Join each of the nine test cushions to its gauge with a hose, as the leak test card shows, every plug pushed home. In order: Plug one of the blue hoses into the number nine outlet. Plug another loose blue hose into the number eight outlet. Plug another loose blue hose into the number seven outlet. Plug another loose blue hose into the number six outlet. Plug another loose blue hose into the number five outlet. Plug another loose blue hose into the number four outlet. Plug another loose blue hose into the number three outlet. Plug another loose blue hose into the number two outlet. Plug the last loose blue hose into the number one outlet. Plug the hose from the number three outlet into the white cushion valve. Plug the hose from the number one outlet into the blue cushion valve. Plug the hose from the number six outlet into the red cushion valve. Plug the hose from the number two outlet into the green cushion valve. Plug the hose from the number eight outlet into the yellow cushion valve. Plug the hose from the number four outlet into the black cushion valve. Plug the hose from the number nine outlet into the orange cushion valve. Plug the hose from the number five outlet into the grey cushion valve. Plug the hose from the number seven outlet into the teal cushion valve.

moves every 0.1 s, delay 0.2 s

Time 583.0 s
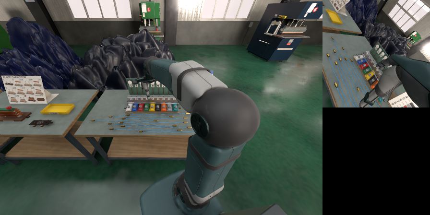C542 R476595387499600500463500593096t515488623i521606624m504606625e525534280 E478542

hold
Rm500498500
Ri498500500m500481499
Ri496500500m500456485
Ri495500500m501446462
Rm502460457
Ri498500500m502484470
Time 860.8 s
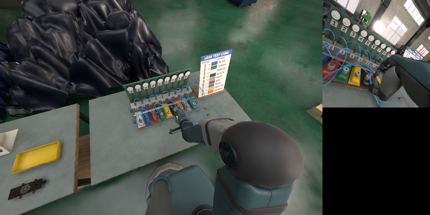C560 R524669330482593533511469594003t518534607i519558607m506545562e537547256 E570560

R487498506504508517500
R487499506504507517500t501510495i501491495
R486499507504506517500t500509496i501492496
R486500507504506517500
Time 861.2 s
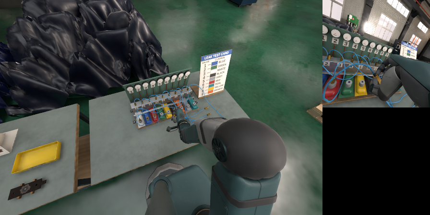C560 R518668333463583541532470590003t518534606i519558606m506545563e535550259 E570560

R487500507504506518500
R487500506503506518500t501509496
R486500507503505518500
R486501507503504518500
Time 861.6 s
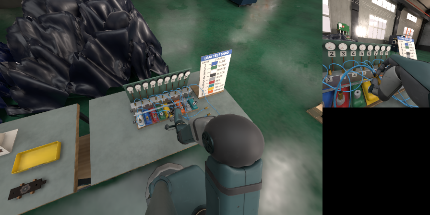C560 R512667336449571548545474586003t518534607i519558606m506545563e532555264 E570560

R486503508503504518500
R486505509503504519500
R485511511502503519500
R485518513502503517500
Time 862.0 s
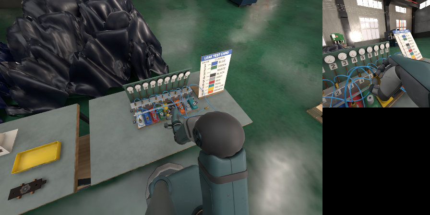C560 R505668340434551555557486581003t518534607i519558606m506545563e528561269 E570560

R488526515501502512500
R492532515501501506500t501510495i502491495
R495535515t501512494i502489494
R497533513t502514492i503487492
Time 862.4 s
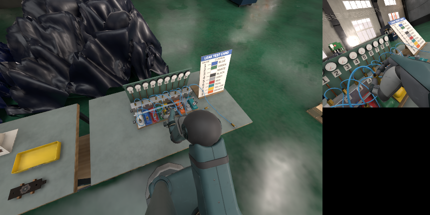C560 R500675345428539557560495580003t518534607i519558606m506545563e525575276 E570560

R499521508500500500500t502516491i503486491
Rt502518490i504484490
R501500500i503485490
Rt501513494i503488493m500500499
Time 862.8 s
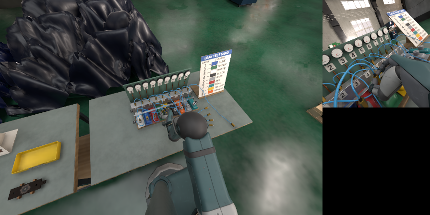C560 R498687349427537558560495580002t518534606i519558606m506545563e524585280 E570560

Rt500509496i502492495
Rt500508496
hold
R500502500501500500500
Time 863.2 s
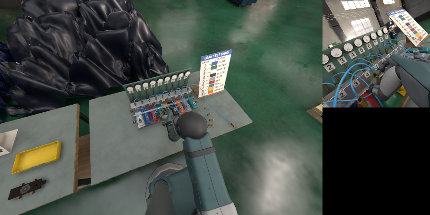C560 R498686350427538558560495580003t518534607i519558606m506545562e524584280 E570560

R499506499503500499500
R499507499
R500507499501500500500
R500505500
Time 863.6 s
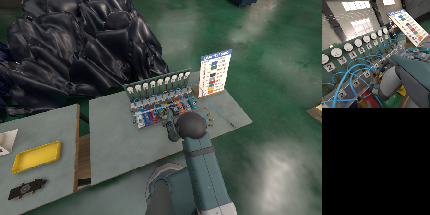C560 R498688349427537558560492580003t518534607i520558606m506545562e523587281 E570560

R500505500
R500504500
Rt501510496m500500501
Rt501512495i501490495
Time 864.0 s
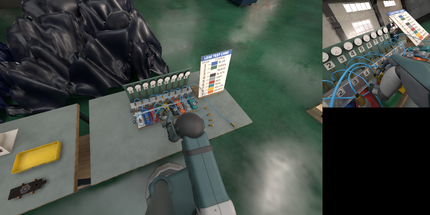C560 R498690350427536558560492580003t518534607i520558606m506545562e523589282 E570560

Rt501514493i501488493
Rt501517491i502486491
R500503500502500498500t501519489i501484489
R500505501506499496500t501520489i500483489
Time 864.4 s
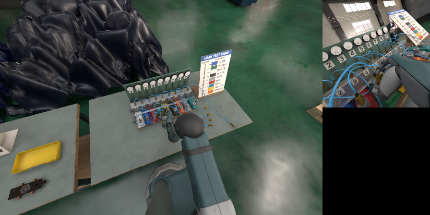C560 R498690350427536558560492580002t519534606i522558606m506545563e523589282 E570560

R500509500506499495500
R500511499505499496500i504483488
R500512499503499497500
R500514499502500498500
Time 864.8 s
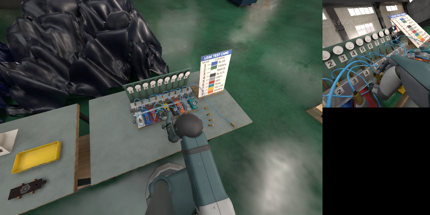C560 R498691350428536560558484580002t520535606i519558606m506545563e523594283 E570560

R500513499501500499500t499519488i504483490
R500509500
hold
hold
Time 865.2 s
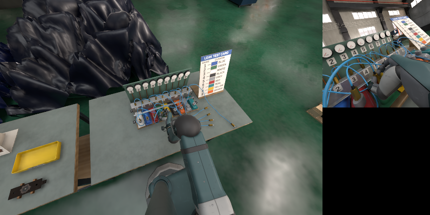C560 R498694350429535561557479579001t522536605i518559606m506545563e523597284 E570560

R501504500
R501500500499500500500t499513493i503487493
Rt499505498i501495498
Rt500499500i500501500
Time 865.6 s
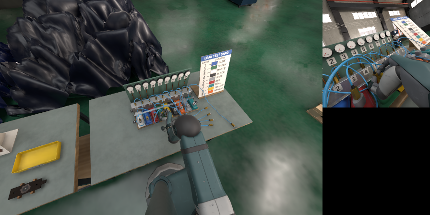C560 R498693350429536561557479579000t523536605i518559607m506545563e523596284 E570560

Rt500497501i500503500
Rt500496500i500505499
R500500501t497494502i499506500m500499505
Rt495493502m500498507
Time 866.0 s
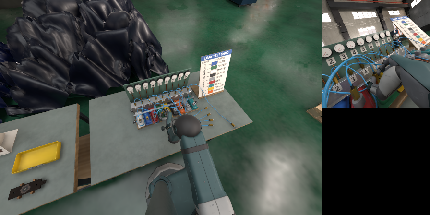C560 R498694350429536561557480579006t523533606i518562607m506545563e523596283 E570560

Rt495497500m500498508
R502499498m500500506
R511495490500502500500m500500504
R521489482500503500500
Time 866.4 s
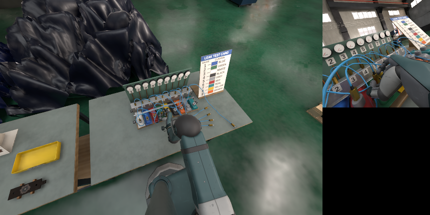C560 R499693350429536561558480579012t518527607i517566607m506543572e523596283 E570560

R527478477500504498500
R530470478499504496500m500500501
R533472484498504490500t500504499i501497499m500501500
R534479489497504485500t500501500i500500501m500501501
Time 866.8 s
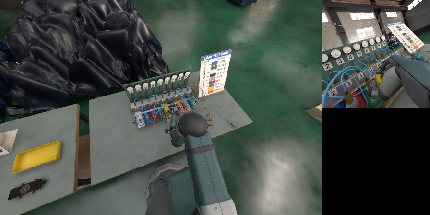C560 R511684341435539565562478576012t518528606i517566607m506543574e529586282 E570560

R533486493495503483500t500505499i501496499m500500499
R532491495494502482500t500499500i500500501m500500501
R532493496494502482500t500503499i500496499m500500499
R532493497494501482500t500498501i500501501m500500501
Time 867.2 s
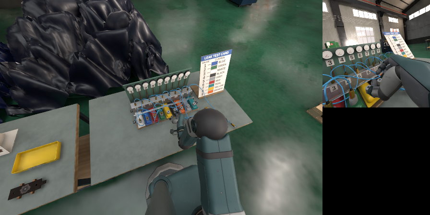C560 R525679338450558564558468575008t518531606i518564607m506544574e537573277 E570560

R532494497493501482500
R532495497492500482500i500502501
R533496497492500483500
R533497497491499483500
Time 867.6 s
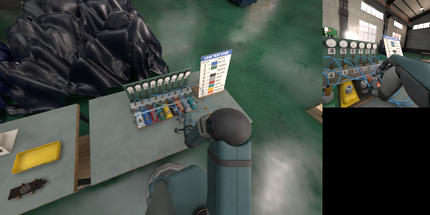C560 R539678337467575557549462578010t518529606i518565608m506543574e544564272 E570560

R533498496491499483500
R534498496491498483500
R535499497490498484500
R535500497489497484500
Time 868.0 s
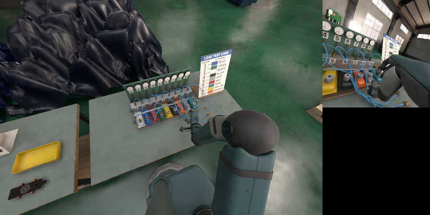C560 R553677335486588546538462584010t518529606i518565608m506543574e550558267 E570560

R535500497489496484500
R535500497489496485500
R536500497489496486500
R537502497488495486500
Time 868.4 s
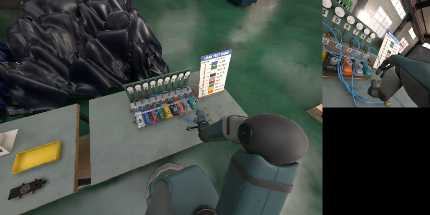C560 R566678333502594533527467591010t518529606i518565608m506543574e555554262 E570560

R537504497488494486500
R537507497488493487500
R537511496487493488500
R537516496487493488500
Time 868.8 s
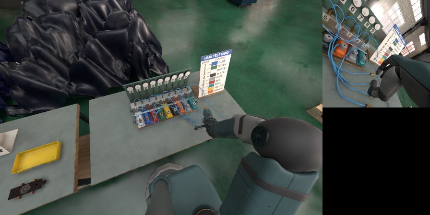C560 R581680332519597518514479597010t518529606i518565608m506543574e560554260 E570560

R538522496487492489500
R538527497487491489500
R538531497487491490500
R536532496488491491500
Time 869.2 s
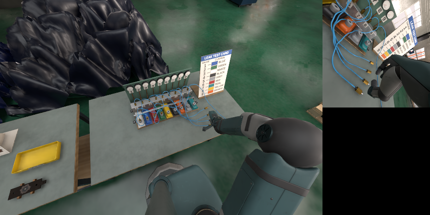C560 R597689330533594503500497600010t518529606i518565608m506543575e568560263 E570560

R523522497492494495500
R510509498
hold
hold
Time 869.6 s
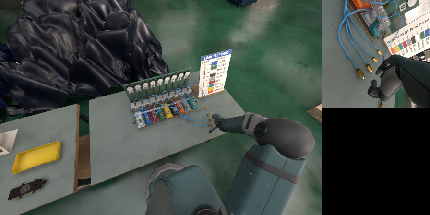C560 R607698329540591495492509599010t518529606i518565608m506543575e573567266 E570560

R492512499500498500500
R484524498500497500500
R483527498500497500500
R487524499501498500500
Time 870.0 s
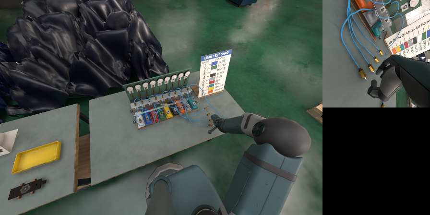C560 R604702328541591495490510599010t518529606i518565608m506543575e573570269 E570560

R493519499
R497515500
R499513501
R499514499
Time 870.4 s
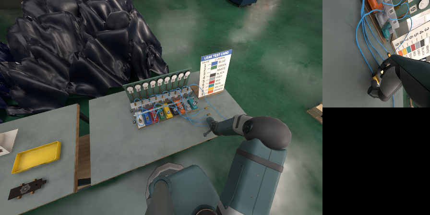C560 R601710328541591497488509599009t518529606i518564607m506543574e573576272 E570560

R499513498t500505500i500497502
Ri500498503
R500512496497499500500
Rt501503499i500500502m500500499
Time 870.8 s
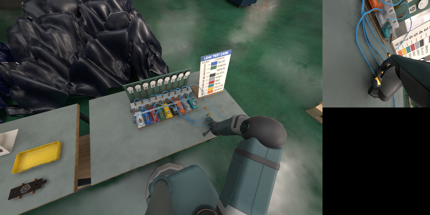C560 R600711330541591499488507599005t517532606i519559605m506543574e573578274 E570560

Rt502511495i501493499m500500497
Rt503518490i502487494
Rt503520489i503485493m500500497
Rm500500497
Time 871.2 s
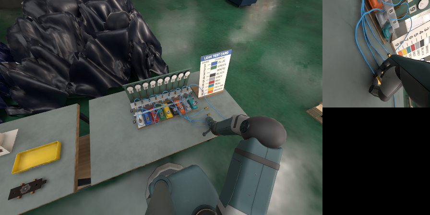C560 R600711330541591499488507599003t517534605i519559604m506544572e573578274 E570560

R501510494i503485494m500500497
R501506495m500500497
R501502495i503484493m500500497
R502498495
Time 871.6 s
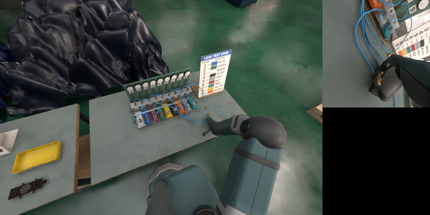C560 R600711330541591498488507599002t518535605i519559605m506544568e573577273 E570560

R502489496t503519489m500500497
R502476498t503520488i504483490m500500497
R502466499t502516491i503486493m500500497
R501463500t501512493i502489495m500501497
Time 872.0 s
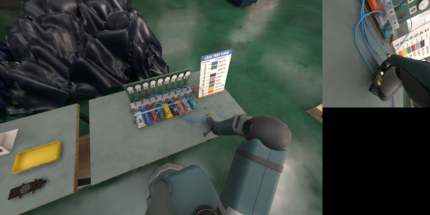C560 R600706328541591497488509599001t518535606i518559606m506544565e572573271 E570560

R501463500t501509495i502492497
R501464500m500501499
R500472499i501492497
R500486499
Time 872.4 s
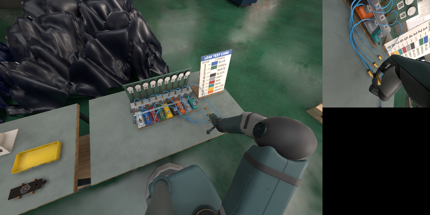C560 R600691328541591497487509599002t518535606i519559607m506545562e569561264 E570560

hold
hold
hold
R493491502505505503500
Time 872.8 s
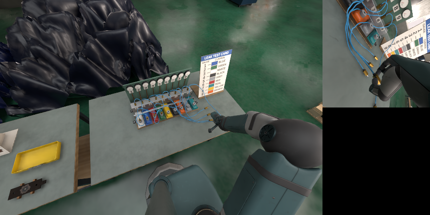C560 R600687328541591497488509599003t518535606i518559607m506545562e568558262 E570560

R485483503509510507500
R480479503511512510500
R480480503511512510500t501509496m500500501
R480482504512511511500t501510495i502491495
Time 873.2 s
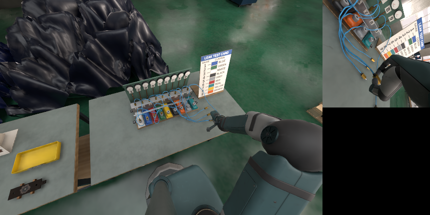C560 R595682329533594502498498600003t518535606i518559607m506545562e566555260 E570560

R478483504512511511500t501509496i501492496
R476485504511510512500t502510495i502491496
R475486504511510512500t501510495
R474488504511509513500t501509495i501492496
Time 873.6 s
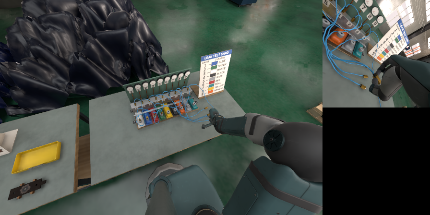C560 R586675331519597514516483597003t518534606i518559607m506545563e561550256 E570560

R473489505512508513500i501492496
R472492505511507513500
R471494505511507514500t502512494i502490495
R469495505511506515500t501509495i501492496
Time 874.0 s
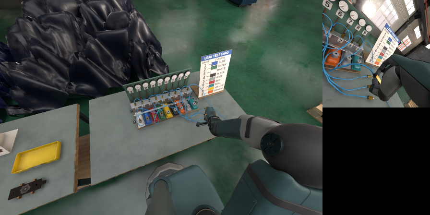C560 R573670334502595530533471590003t517534606i518559607m506545563e557548256 E570560

R467497506511505515500t502511494i502490495
R466498506510504516500t502510495i502491496
R466499506510504516500t502513493i502489494
R466499506510503517500t501512494i501490495
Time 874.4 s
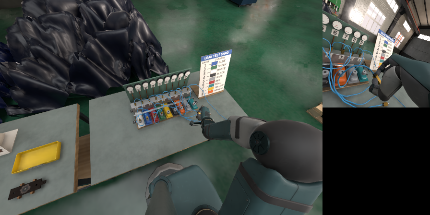C560 R559668337484588544547467582003t518534606i519559607m506545563e553549258 E570560

R466500506509503517500i502490494
R467501506509502517500t502515492i503488493
R467500506508502517500t502514492
R467500506508501518500t502510495i500491495m500500499
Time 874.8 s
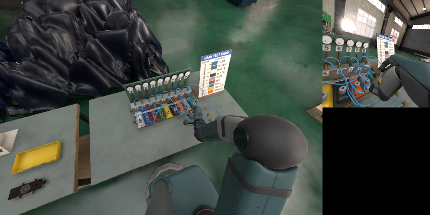C560 R547668339468577555556469576002t518535606i521559607m506545563e548553263 E570560

R467500506508501518500t503508496i496492496
R467500507507500518500t503510495i496490494
R468500507506500518500t503513493i500488493
R468501507506500519500t502510495i501492496
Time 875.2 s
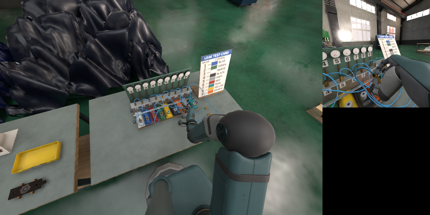C560 R533667342451561563565477573002t518535606i519559607m506545562e542558268 E570560

R468503507506499519500t502509495
R469510510505499517500t502510495i500491495m500500501
R472519513504498516500
R480528515503499511500t501509495i501493496
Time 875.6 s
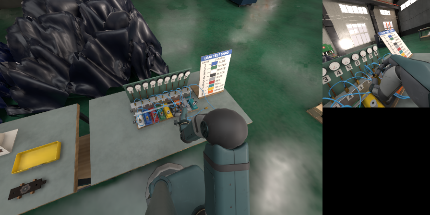C560 R519668346437541566569489572002t518534607i518559607m506545562e535566273 E570560

R489533516t501511494i501492495
R494535515t501513493i502490494
R497533514500500500500t502515492i503488493
R499522509t502517490i503486492
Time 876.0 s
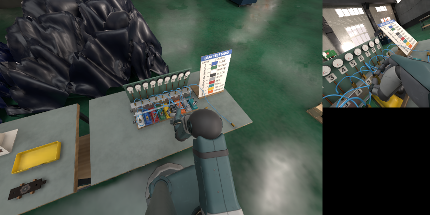C560 R513681353433533566568493573002t518534606i518559606m506545563e532582281 E570560

Rt502518489i501484490
R501500499500500500500t503517490
R501499499t503513493i501488494m500501499
Rt502509495i500492496
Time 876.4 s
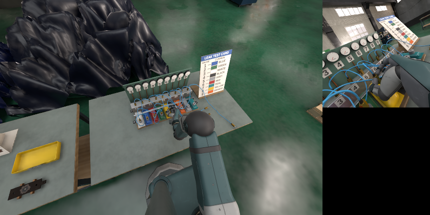C560 R513686355433533566568494573002t518535606i519559607m506545563e531587283 E570560

Ri500492496m500500499
hold
Rm500499501
R500501500501500500500
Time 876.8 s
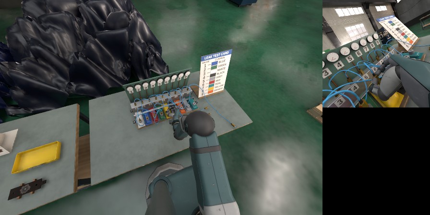C560 R513686355433533566568494573002t519535607i518559607m506545562e531587283 E570560

R500504499503500501500
R500507498504500502500
R500507498503500502500
R500506499
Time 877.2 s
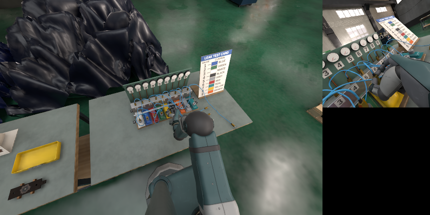C560 R513688354432529568569492572002t519535607i518559607m506545563e531590283 E570560

R500506500501500500500
R500505500
hold
Rt501511494i502490495
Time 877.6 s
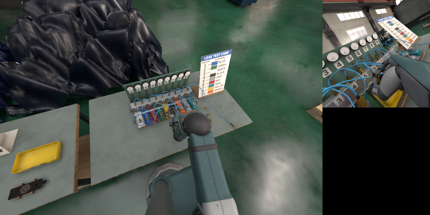C560 R512690355432528568569491572002t519535606i518559607m506545563e531594284 E570560

Rt501513493i502489494
Rt501515491i503487492
R500502499500500499500t501518489i503484490
R500504499503500497500t502520487i504483489
R500507499505499495500
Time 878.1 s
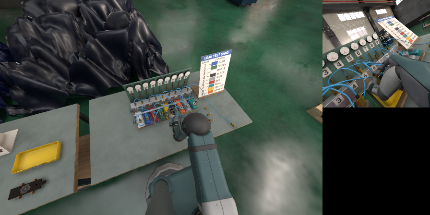C560 R512690355432528568568490572002t520535606i519559607m506545563e531594284 E570560

R500510500505499495500i503482489
R500511500504500496500
R500512499502500497500
R500513499501500498500
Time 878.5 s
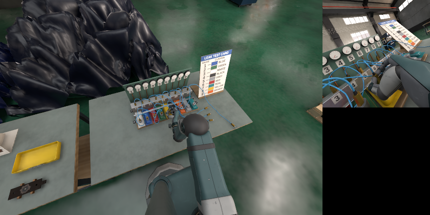C560 R512692355433527569567481572001t522536606i519559606m506545563e531599286 E570560

R500512499t497518489
hold
hold
R501503499
